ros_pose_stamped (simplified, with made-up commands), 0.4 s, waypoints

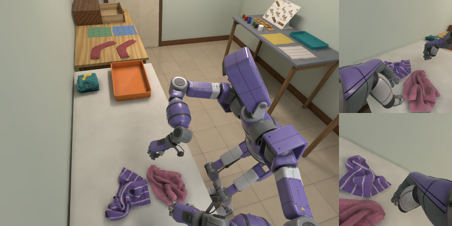R 567 -27 131, 9 -3 -100, 94 -32 9, 0, tips 12 53 119, 18 54 125, 3 52 124, -12 50 122. L 520 247 176, -21 -49 -85, -92 40 0, 29, tips 15 -25 124, 21 -69 125, 4 -69 125, -13 -69 122. Base. Camera 704 521 1034, -24 -66 -71, -96 29 5
right_pose: {position: {x: 0.5675, y: -0.0268, z: 0.1315}, orientation: {x: 0.813, y: 0.581, z: 0.026, w: 0.038}}
right_gripper: {position: 0.0000}
right_thumb: {thumb_x: 0.0123, thumb_y: 0.0532, thumb_z: 0.1188}
right_index: {index_x: 0.0185, index_y: 0.0537, index_z: 0.1249}
right_middle: {middle_x: 0.0027, middle_y: 0.0523, middle_z: 0.1239}
right_ring: {ring_x: -0.0124, ring_y: 0.0496, ring_z: 0.1220}
left_pose: {position: {x: 0.5202, y: 0.2466, z: 0.1761}, orientation: {x: 0.528, y: -0.803, z: 0.154, w: 0.230}}
left_gripper: {position: 0.0289}
left_thumb: {thumb_x: 0.0151, thumb_y: -0.0250, thumb_z: 0.1242}
left_index: {index_x: 0.0212, index_y: -0.0687, index_z: 0.1250}
left_middle: {middle_x: 0.0040, middle_y: -0.0691, middle_z: 0.1253}
left_ring: {ring_x: -0.0129, ring_y: -0.0689, ring_z: 0.1216}
base: {forward: 0.0000, left: 0.0000, turn_left: 0.000}

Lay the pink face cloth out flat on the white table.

right_pose: {position: {x: 0.5669, y: -0.0259, z: 0.1314}, orientation: {x: 0.805, y: 0.591, z: 0.026, w: 0.037}}
right_thumb: {thumb_x: 0.0159, thumb_y: 0.0489, thumb_z: 0.1173}
right_index: {index_x: 0.0211, index_y: 0.0516, index_z: 0.1232}
right_middle: {middle_x: 0.0033, middle_y: 0.0561, middle_z: 0.1238}
right_ring: {ring_x: -0.0129, ring_y: 0.0597, ring_z: 0.1225}
left_pose: {position: {x: 0.5211, y: 0.2474, z: 0.1761}, orientation: {x: 0.528, y: -0.803, z: 0.154, w: 0.229}}
left_thumb: {thumb_x: 0.0152, thumb_y: -0.0249, thumb_z: 0.1242}
left_index: {index_x: 0.0212, index_y: -0.0688, index_z: 0.1250}
left_middle: {middle_x: 0.0040, middle_y: -0.0692, middle_z: 0.1252}
left_ring: {ring_x: -0.0128, ring_y: -0.0690, ring_z: 0.1215}
base: {forward: -0.0001, left: 0.0003, turn_left: 0.000}
